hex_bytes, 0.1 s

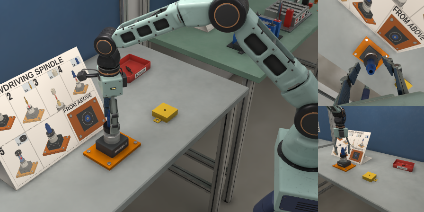R -127 847 1080, 0 100 0, -30 0 95, 80. Camera 977, 2 59 81, 100 -3 0

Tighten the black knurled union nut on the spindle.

80380272D8008008006B6
